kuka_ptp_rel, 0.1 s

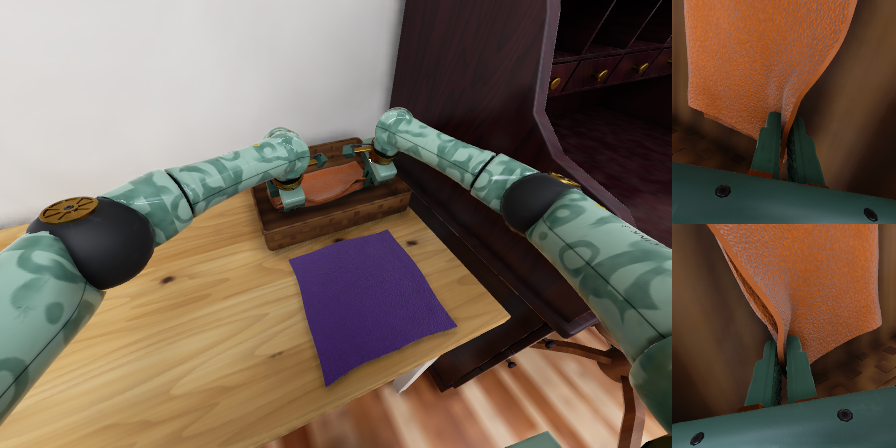R joints 87 29 -68 60 86 -82 -46, 743 -249 826, 42 7 -90, 90 12 43, 7. L joints 99 -7 -96 44 92 -83 -2, 702 -20 823, 41 5 -91, -90 -13 -41, 8. Torso joints 205. Base. Head -14 46. Camera 206 -20 1238, 68 -17 -72, -25 -97 0

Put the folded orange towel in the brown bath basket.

R: PTP_REL {A1 0.02, A2 0.08, A3 0.03, A4 0.15, A5 0.04, A6 -0.10, A7 0.09}
R: GRIP(5.1)
L: PTP_REL {A1 -0.02, A2 -0.06, A3 -0.03, A4 -0.01, A5 -0.02, A6 0.00, A7 0.07}
L: GRIP(6.8)
